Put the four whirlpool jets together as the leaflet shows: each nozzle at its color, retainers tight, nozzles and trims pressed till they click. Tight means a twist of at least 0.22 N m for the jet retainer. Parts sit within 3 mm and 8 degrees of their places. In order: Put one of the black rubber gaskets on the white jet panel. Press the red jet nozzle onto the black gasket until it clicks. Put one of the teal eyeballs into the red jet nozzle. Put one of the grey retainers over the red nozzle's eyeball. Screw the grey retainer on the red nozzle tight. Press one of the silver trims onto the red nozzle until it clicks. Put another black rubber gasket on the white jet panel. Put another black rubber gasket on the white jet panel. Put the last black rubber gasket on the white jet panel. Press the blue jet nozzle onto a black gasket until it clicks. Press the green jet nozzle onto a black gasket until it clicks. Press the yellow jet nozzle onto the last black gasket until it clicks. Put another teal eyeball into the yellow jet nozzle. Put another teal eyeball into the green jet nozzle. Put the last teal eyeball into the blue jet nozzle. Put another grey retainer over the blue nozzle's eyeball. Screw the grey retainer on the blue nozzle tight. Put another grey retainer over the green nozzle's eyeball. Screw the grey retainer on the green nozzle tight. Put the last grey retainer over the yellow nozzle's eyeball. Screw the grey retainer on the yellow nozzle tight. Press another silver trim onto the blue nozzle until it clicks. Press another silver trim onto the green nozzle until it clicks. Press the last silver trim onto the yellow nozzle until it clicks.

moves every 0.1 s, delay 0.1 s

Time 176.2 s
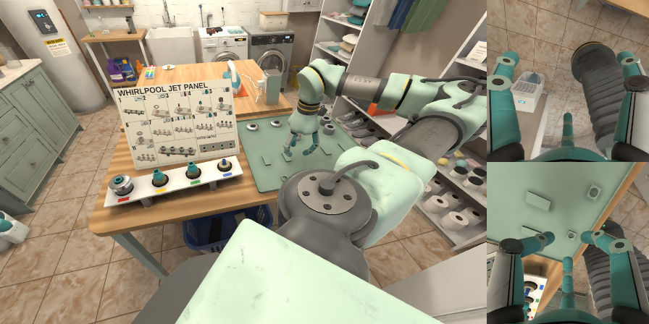C545 R550608372500600500511500401045t500469646i526515647m473515646e601545326 L390574268500600500551500586142t500582647i571459647m429459647e383524199 E441545

R569507509500502500500e516497470
R570508509e512500476
R570508509500502500500e510501479
R570509509e507502485
R569509509
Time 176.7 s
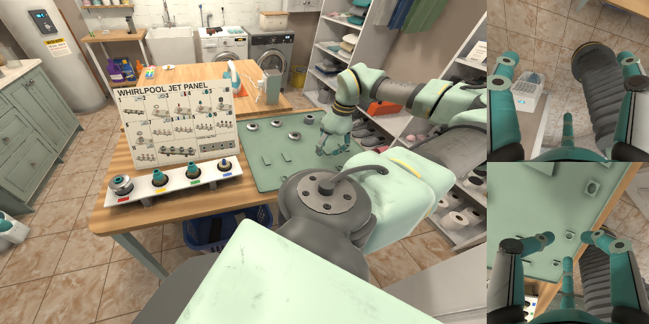C545 R578612376499600500509500400045t500469646i526515647m473515646e608544314 L390574268500600500551500586142t500582647i571459647m429459647e383524199 E441545

R569509508501502499500
R569509508
R569509508501502499500
R567510509
R562510508500502500500e495511513
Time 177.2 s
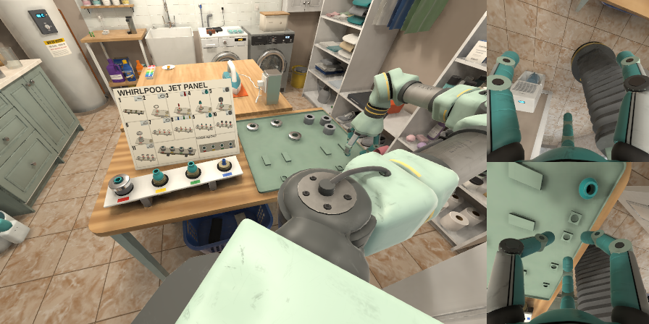C545 R608617381500600500506500400045t500469646i526515647m473515646e609545311 L390574268500600500551500586142t500582647i571459647m429459647e383524199 E441545

R550508507
R537505504
R522502501
R510500500501500499500
hold
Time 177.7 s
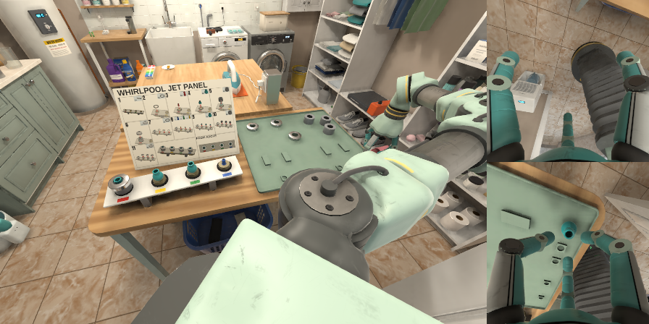C545 R622619383499600500505500400045t500469646i526515647m473515646e607548315 L390574268500600500551500586142t500582647i571459647m429459647e383524198 E441545

hold
hold
R501510498
R501522498
R501531498
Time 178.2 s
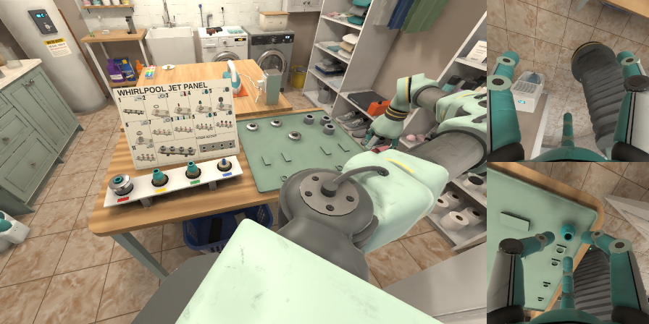C545 R623621383500600500505500400045t500469646i526515647m473515646e607548315 L390574268500600500551500586142t500582647i571459647m429459647e383524199 E441545

R500532499t500503500i496498500m503498500
R500525499t500504500m504498500
R500516499i496498500m504498500
R500509498t500504500i496498500m504498500
Rt500504500i496498500m504498500
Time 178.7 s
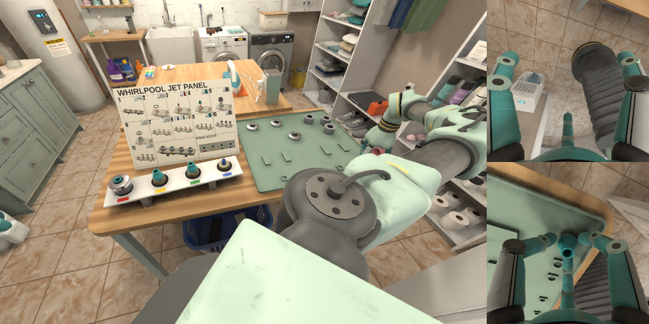C545 R623632382500600500505500400036t500474646i522513647m477513646e607555316 L390574268500600500551500586142t500582647i571459647m429459647e383524198 E441545

R500502499i496498500m504498500
Rt500504500i496497500m504498500
Ri496497500m504498500
Rt500501500i498499499m502499499
Rt500504498i492496496m507495496
Rt500508496i487493493m512493494
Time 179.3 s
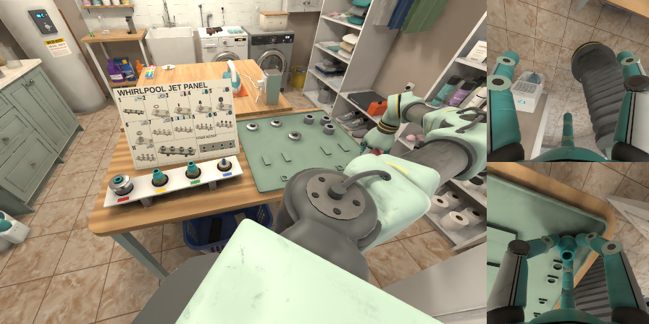C545 R623633383500600500505500400029t500477647i519511647m480512647e607556317 L390574268500600500551500586142t500582647i571459647m429459647e383524199 E441545

R500493498t500510496i486492493m513492494
R500483498m513493494e501494498
R494472497
R482462496
R465462494
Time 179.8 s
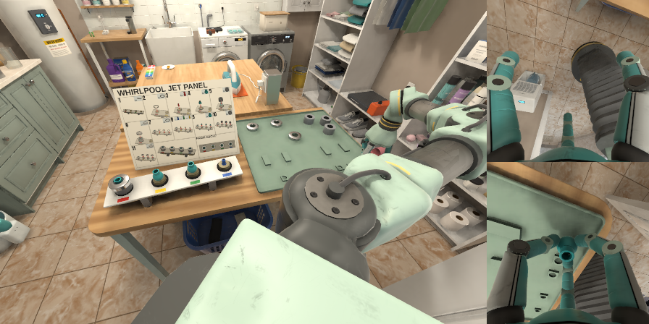C545 R622628382500600500505500400027t500478646i518510646m481511646e607554315 L390574268500600500551500586142t500582647i571459647m429459647e383524198 E441545

R449468492
R437477491e503487491
R431482491e501492496
R429484490e499494501
R429485490e497495506
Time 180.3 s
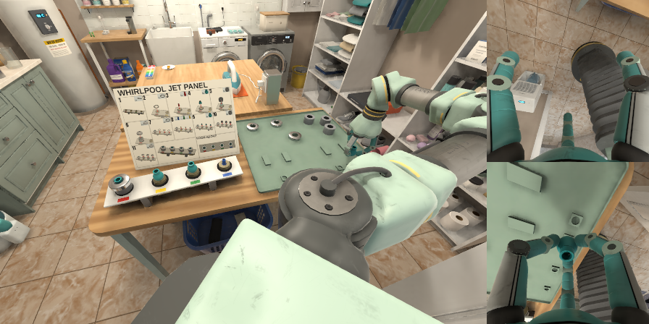C545 R600617380500600500505500400027t500478646i518510646m481511646e609546311 L390574268500600500551500586142t500582647i571459647m429459647e383524199 E441545

R429486490e494497513
R428487490e492500518
R428488490e489500523
R428488490e486502528
R429489489e484503530
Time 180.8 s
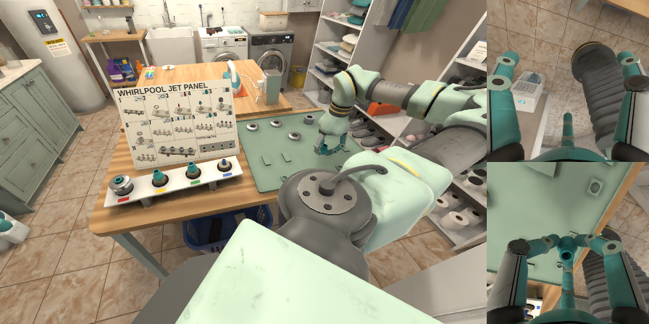C545 R571613377500600501505501400027t500478646i518510646m481511646e607545315 L390574268500600500551500586142t500582647i571459647m429459647e383524199 E441545

R429489489e480506535
R429490489
R428490490
R428491490
R428492490
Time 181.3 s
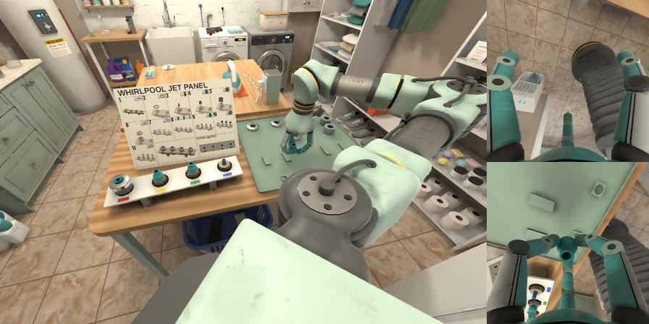C545 R542609373500600500505500400027t500478646i518510646m481511646e599546329 L390574268500600500551500586142t500582647i571459647m429459647e383524199 E441545

R428493490
R428494489
R428494489
R427495489
R429498490
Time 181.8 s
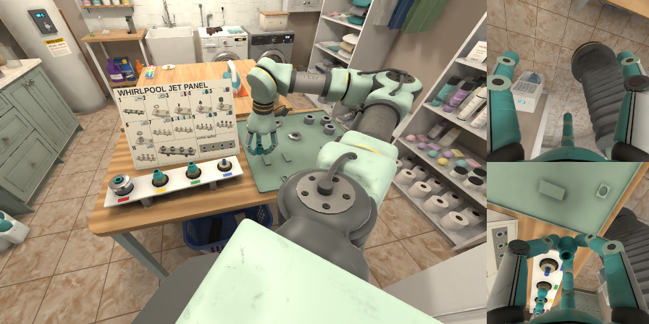C545 R512607370500600500505500400027t500478646i518510646m481511646e582549348 L390574268500600500551500586142t500582647i571459647m429459647e383524198 E441545

R431501490
R440502491
R453502492
R469501494
R484500496
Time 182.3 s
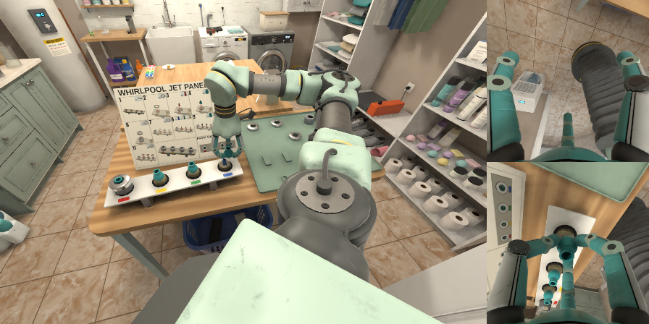C545 R488608367500600500505500400027t500478646i518510646m481511646e559554361 L391574268500600500551500586142t500582647i571459647m429459647e384524198 E441545

hold
hold
hold
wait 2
Ri488493494m512492494
hold
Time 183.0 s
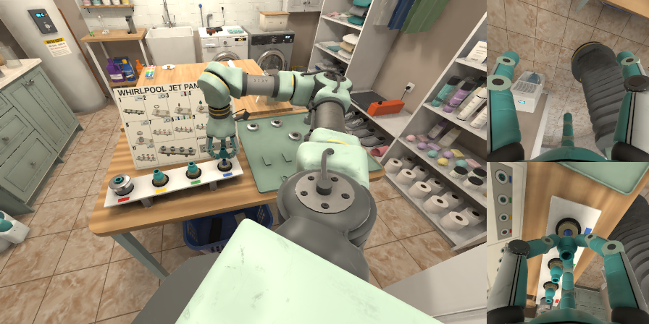C545 R485608367500600500505500400027t500478646i518510646m481511646e555555363 L391574268500600500551500586142t500582647i571459647m429459647e384524198 E441545

R502500498
R502502498
R502504498
R501506498
R501506498
R501506499
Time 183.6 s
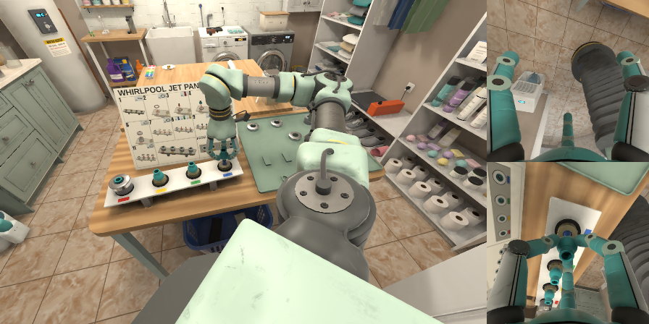C545 R485609367500600500505500400027t500478646i518510646m481511646e555555362 L391574268500600500551500586142t500582647i571459647m429459647e384524198 E441545

R501506499
R500506499
R500506498
R501507498
R501507499
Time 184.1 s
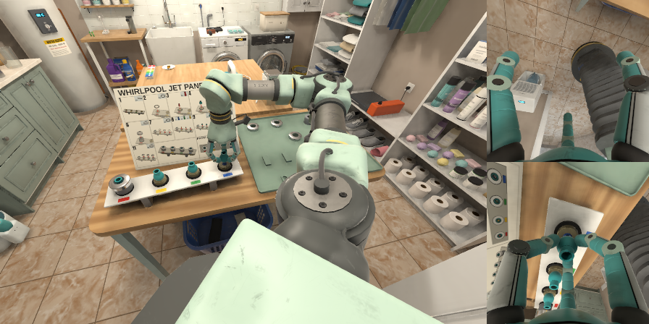C545 R485612367500600500505500400027t500478646i518510646m481510646e556556362 L391574268500600500551500586142t500582647i571459647m429459647e384524198 E441545

R501506499t500510496
R501505499t500505498i494497498m506496498
R501504499t500499500i500499500m501500500
R501503499t500498500i501501500m499501500
Rt500497500i502501500m498501500
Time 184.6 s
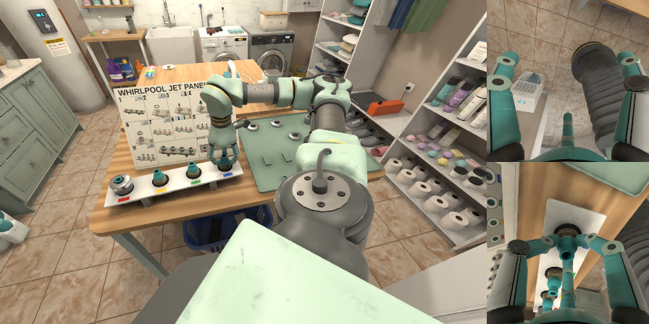C545 R485615367500600500505500400028t500477646i518510646m481511646e556556362 L391574268500600500551500586142t500582647i571459647m429459647e384524198 E441545

Rt500497500i503502500m497501500
Rt500496500i506503500m496502500
Rm496502500
Rt500498500i504502500m497502500
hold
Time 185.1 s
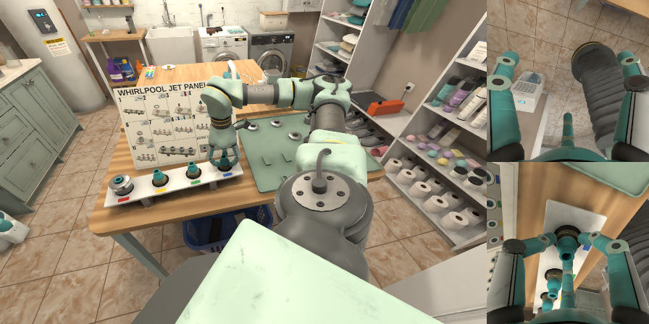C545 R485616367500600500505500400039t500472646i523513646m476513647e556556362 L391574268500600500551500586142t500582647i571459647m429459647e384524198 E441545

Rt500499500i501501500
R499498498
hold
hold
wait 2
R500491498
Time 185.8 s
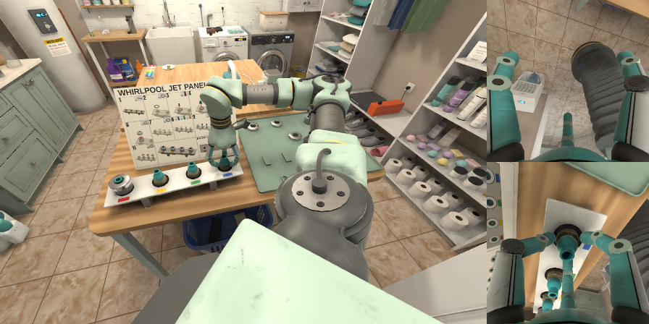C545 R485616366500600500505500400043t500471646i525515647m474514647e556556362 L391574268500600500551500586142t500582647i571459647m429459647e384524198 E441545

R501482499
R503468500500503500500
R508461503500507500500
R518465510500515500500
R528477517500521500500
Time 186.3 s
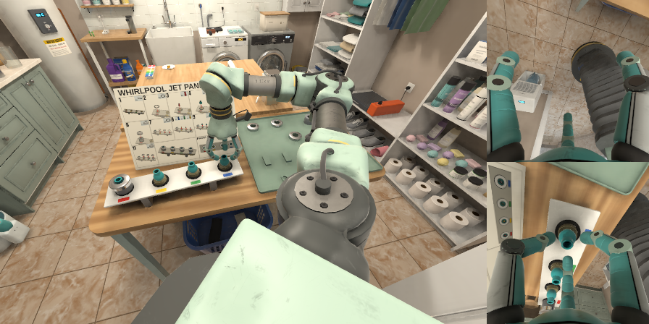C545 R486607367500600500501500400043t500471646i525515647m474515647e556555362 L391574268500600500551500586142t500582647i571459647m429459647e384524198 E441545

R530489518500521500500
R525496514500516500500
R515499508
R507499503500504499500
hold
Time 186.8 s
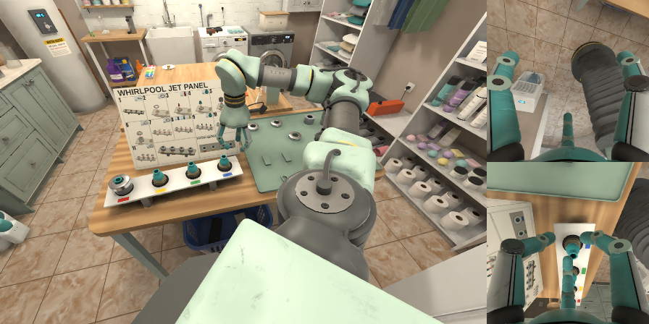C545 R495603373500600500479500402043t500471646i525515647m474515647e564552359 L391574268500600500551500586142t500582647i571459647m429459647e383524198 E441545

hold
hold
hold
B499497500
B497488500
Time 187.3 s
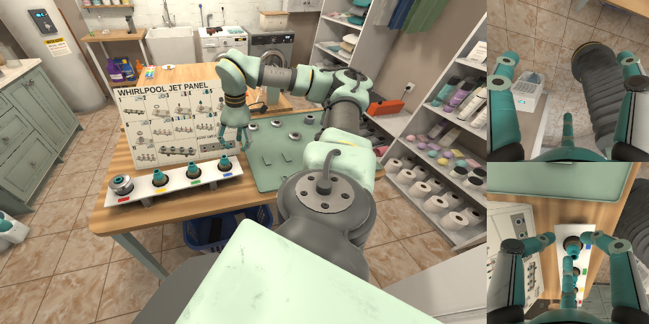C545 R496603374500600500478500403043t500471646i525515647m474515647e564552359 L391574268500600500551500586142t500582647i571459647m429459647e384524198 E441545

B493476500
B489464500
B486455499
B485449499
B484446499
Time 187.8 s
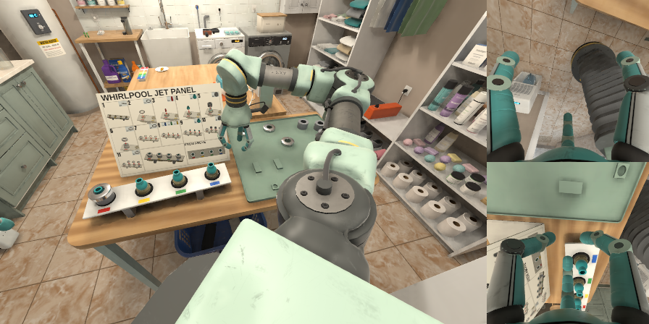C545 R497603374501600500478500403043t500471646i525515647m474515647e563552357 L391574268500600500551500586142t500582647i571459647m429459647e382524197 E441545

B484448499
B486453499
B488461500
B491471500
B495483500
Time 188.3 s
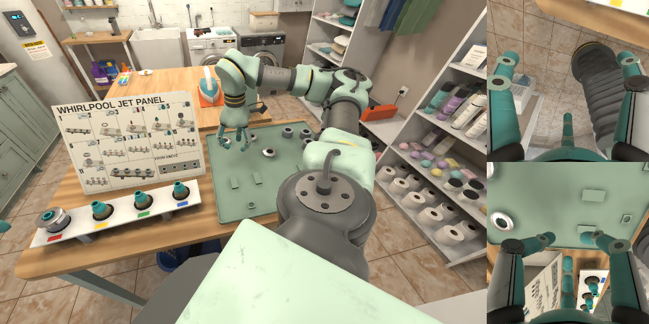C546 R495603373500600500478500403043t500471646i525515647m474515647e561552357 L390574267500600499551501586142t500582647i571459647m429459647e381524196 E441545

hold
hold
hold
hold
hold
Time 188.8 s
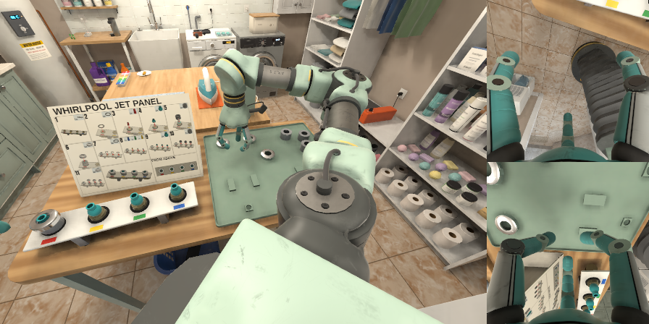C545 R496603373501600500478500402043t500471646i525515647m474515647e564552360 L390574268501600500551500586142t500582647i571459647m429459647e384524198 E441545

hold
hold
hold
hold
hold
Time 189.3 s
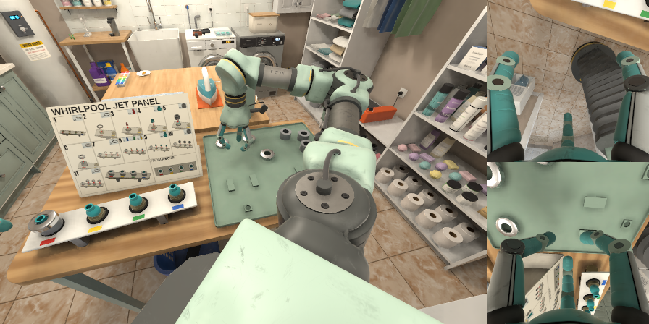C545 R496603373500600500478500403043t500471646i525515647m474515647e564552359 L391574268500600500551500586142t500582647i571459647m429459647e383524198 E441545

hold
hold
hold
R508499503500499500500t500496500i503502500m497502500
R516499509500498501500t500490500i509505500m491505500
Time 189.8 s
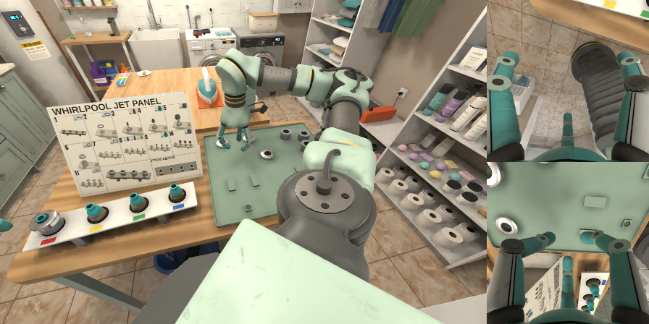C545 R496603374500600500478500402043t500471646i525515647m474515647e564552359 L391574268500600500551500586142t500582647i571459647m429459647e383524198 E441545

R529500518500496501500m492505500
R540501525500494501500
R549502531500493500500
R554503534501492500500
R555504536501492500500
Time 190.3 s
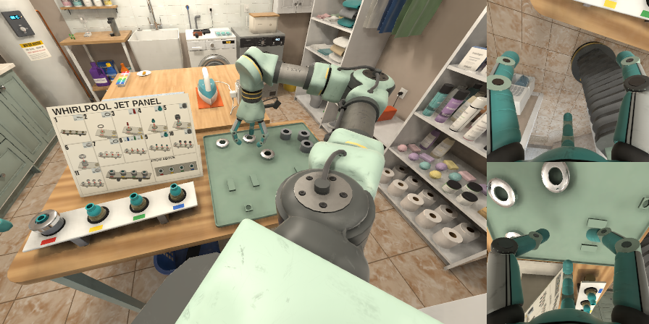C545 R509604383500600499485499401063t500461646i534520647m466520647e573550354 L391574268500600500551500586142t500582647i571459647m429459647e383524198 E441545

R556505536501492500500
R555507536501492500500
R556508535501492500500e512497491
R556510535501492499500e508500494
R556511535500492499500e503502498
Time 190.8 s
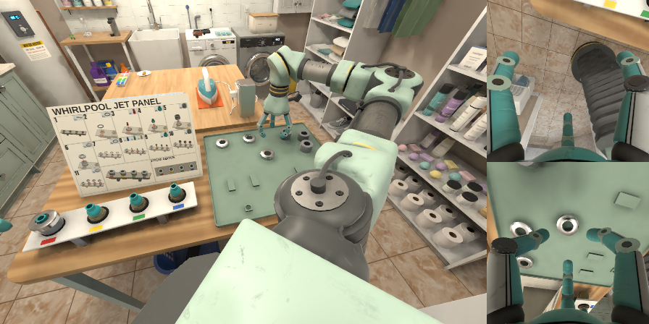C545 R532607398499600500496500400063t500461646i534520647m466520647e581547348 L390574268500600500551500586142t500582647i571459647m429459647e383524198 E441545

R555512536500492500500
R555513535501492500500
R554514535501492500500
R554515534501492499500
R552515533501492499500
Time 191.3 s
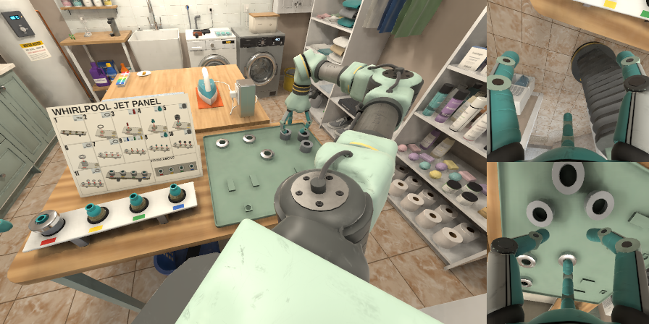C545 R554614413499600499507499400063t500461646i534520647m466520647e582548347 L390574268500600500551500586142t500582647i571459647m429459647e383524198 E441545

R548515530501492499500
R538512524501494500500
R528509517501495500500
R517504509
hold
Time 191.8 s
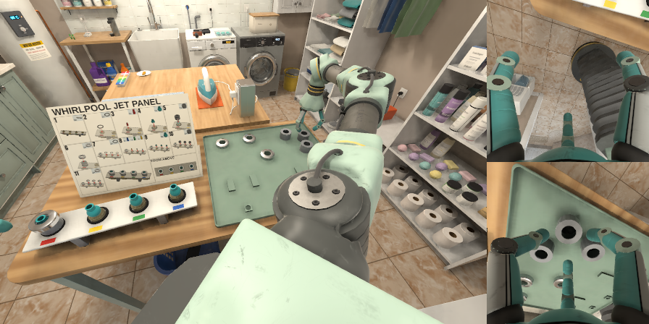C545 R570620423499600499516499401063t500461646i534520647m466520647e574551353 L390574268500600500551500586142t500582647i571459647m429459647e383524198 E441545

hold
hold
hold
hold
R497505497
R496511496
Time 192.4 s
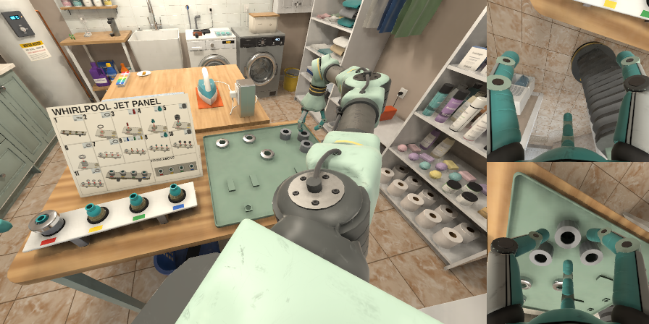C545 R572620424500600500517500401063t500461646i534520647m466520647e572552354 L390574268500600500551500586142t500582647i571459647m429459647e383524198 E441545

R496517495
R498520496
R499521497
R500520498t500503500i496498500m504498500
R501515499t500504500m504497500
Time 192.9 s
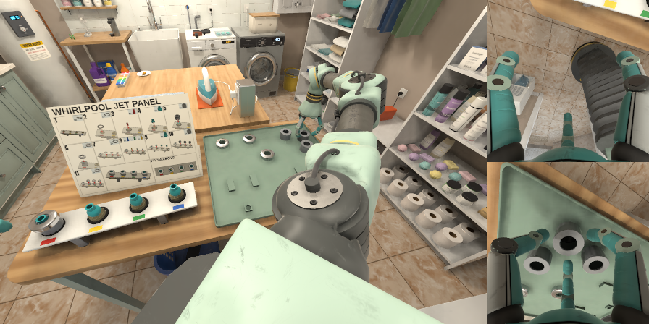C545 R570628424500600500517500401063t500461646i534520647m466520647e572553354 L390574268500600500551500586142t500582647i571459647m429459647e383524198 E441545

R501510499t500504500i496498500m504497500
R501505498t500504500i496498500m504497500
R500503498t500504500i496497500m504498500
Rt500504500i496497500m505498500
Rt500504500i499499500m501500500
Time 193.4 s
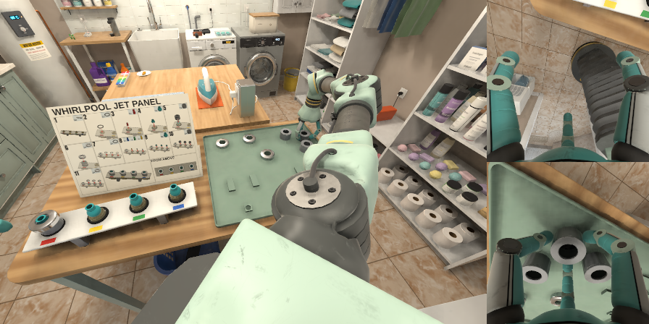C545 R571632424500600500517500401049t500467646i528516647m472516647e571554355 L390574268500600500551500586142t500582647i571459647m429459647e383524198 E441545

Rt500500501i498499499m502499499
Rt500505498i491495497m508495497
Rt500510496i484491494m515491494
Rt500514495i481490493m519490493
R500493498500498500500
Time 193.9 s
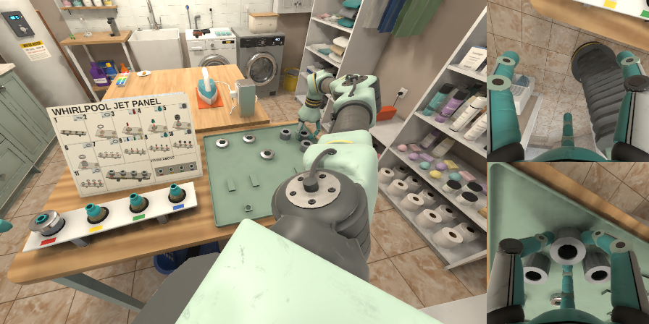C545 R570632424500600500517500401045t500469646i527515646m474515646e570554355 L390574268500600500551500586142t500582647i571459647m429459647e383524198 E441545

R500483498501494500500
R496471494500486500500m517490493
R488459489500476500500
R476457480500467500500e523488485
R462464470501463500500
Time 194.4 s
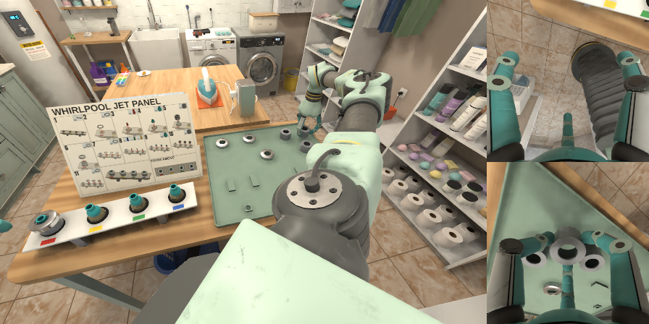C545 R568623422500600499534500406045t500469646i527515646m474515646e574552353 L390574268500600500551500586142t500582647i571459647m429459647e383524198 E441545

R451474462501461500500
R446480457500461500500
R443483456500460500500
R442485455499460500500
R442486455499460500500
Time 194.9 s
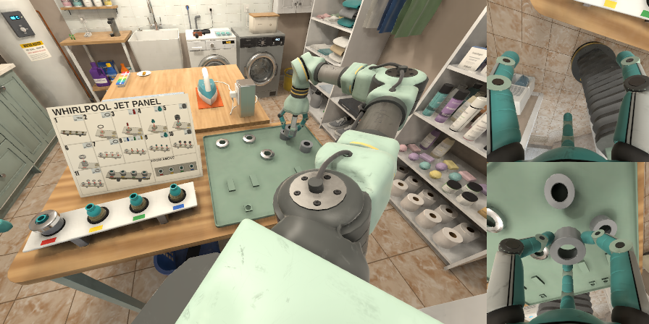C545 R548614407500600501578500438045t500469646i526515646m474515646e583547346 L390574268500600500551500586142t500582647i571459647m429459647e383524198 E441545

R442486455499461500500e495501504
R443486455500461501500e492505507
R443487455500461501500
R443487455500461501500
R443488455499461500500
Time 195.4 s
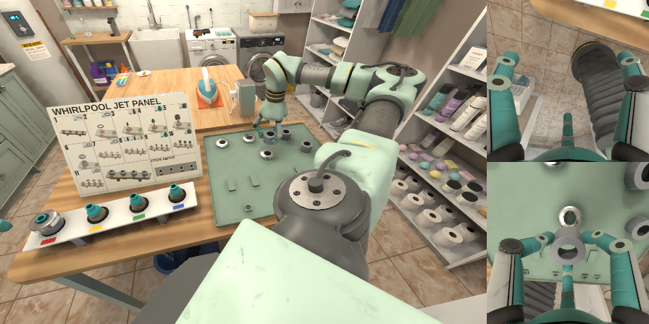C545 R524609390500600501599500489045t500469646i526515646m474515646e582546347 L390574268500600500551500586142t500582647i571459647m429459647e383524198 E441545

R442489455499460500500
R442490455499460500500
R442490455500461500500
R443490455500461500500
R443491455500461500500
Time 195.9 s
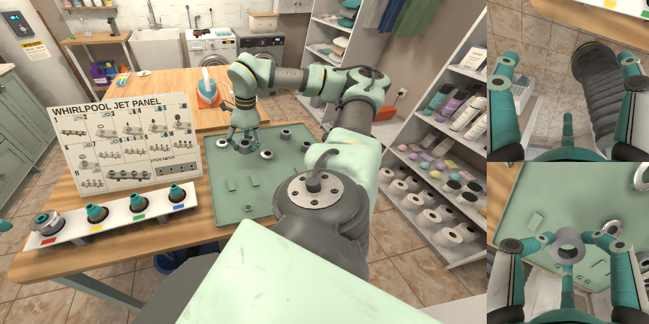C545 R501605372500600500590500543045t500469646i526515646m474515646e571550355 L391574268500600500551500586142t500582647i571459647m429459647e383524198 E441545

R442491455500461500500
R442492455500461501500
R442492455499461500500
R442494455499460500500
R442495455500460500500
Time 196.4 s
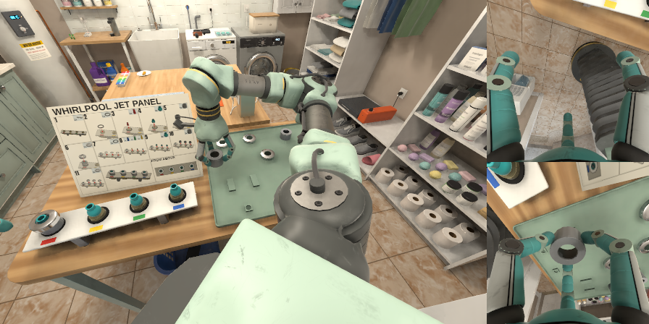C545 R477602355500600500554500584045t500469646i526515646m474515646e548558365 L391574268500600500551500586142t500582647i571459647m429459647e384524198 E441545

R443497456500461500500
R445500457500461500500
R452501462500465501500
R462502470500473501500
R476501480500483501500
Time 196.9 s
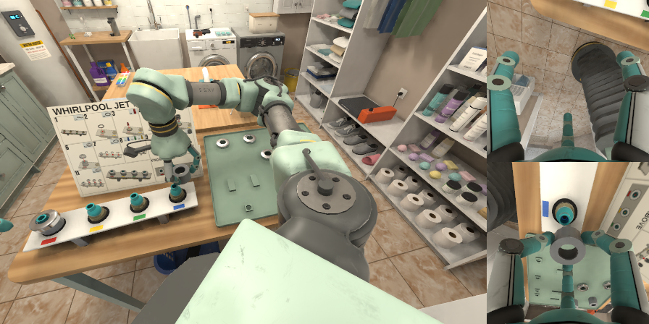C545 R455602339500600500503500600045t500469646i526515646m474515646e519560367 L391574268500600500551500586142t500582647i571459647m429459647e384524198 E441545

R488500488500491500500
hold
hold
hold
R500499499
hold
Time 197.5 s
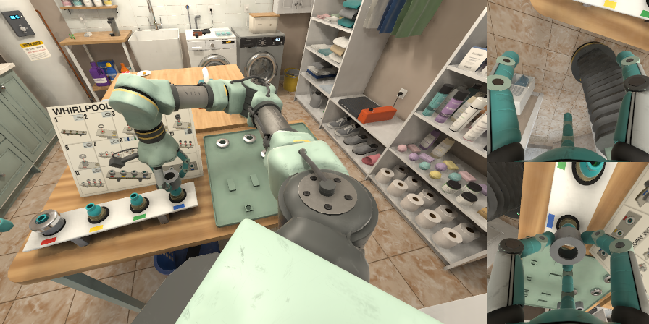C545 R450603335500600500492500600045t500469646i526515646m474515646e511560366 L391574268500600500551500586142t500582647i571459647m429459647e384524198 E441545

R500500499
R500503499
R500512499
R501521499
R501526499
R501526499
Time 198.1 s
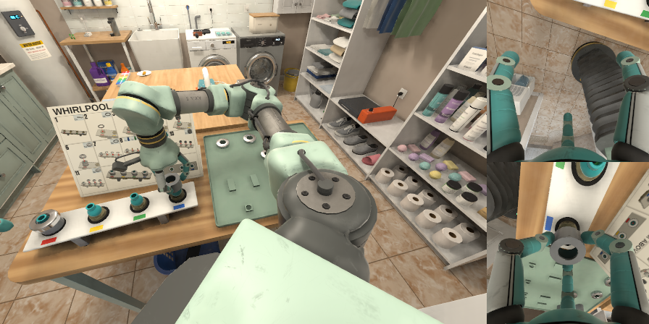C545 R450608335500600500492500600045t500469646i526515646m474515646e511562366 L391574268500600500551500586142t500582647i571459647m429459647e384524198 E441545

R501520499
R501515499
R500509499
R500505498500504501500
R500501498500522501500
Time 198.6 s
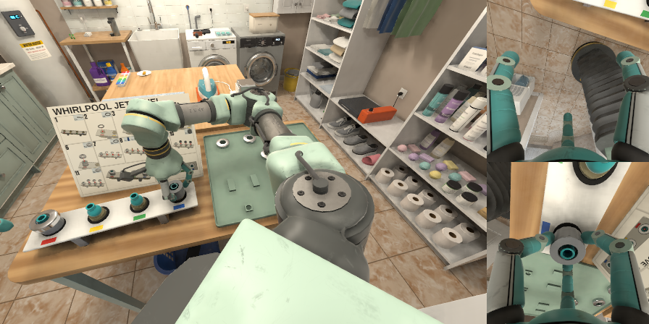C545 R450615335500600500492500600045t500469646i526515646m474514646e512566366 L391574268500600500551500586142t500582647i571459647m429459647e384524198 E441545

R500501498500544500500
R500501498500560500500
R500501499500568500500
R500501498500571500500
R500501498500572500500e497508498
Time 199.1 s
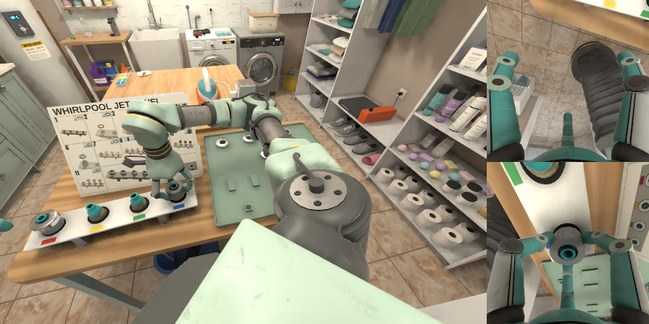C545 R450615335500600500554500584044t500469646i526515646m474515646e512570365 L391574268500600500551500586142t500582647i571459647m429459647e384524199 E441545

R500500499500572500500e497503499
R500500499500572500500e497501499
R500500499500572500500e498502499
R500501499500572500500e498501499
R500501499500572500500e497500499
